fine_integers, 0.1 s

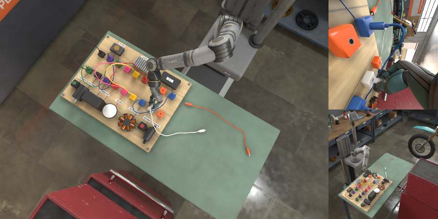R 574 -133 45, 68 -17 -71, 31 95 7, 0, tips 12 32 103, 13 51 106, 6 38 53. Base. Camera 787 74 1159, -20 -12 -97, -53 85 0
57441,-13303,4535,3983,23306,-712,0,1231,3243,10336,1288,5053,10630,577,3784,5261,0,0,0

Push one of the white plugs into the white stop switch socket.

57430,-13238,3729,6335,22954,-1683,0,1650,5935,8938,2009,1710,8812,575,3789,5257,-1,14,-1
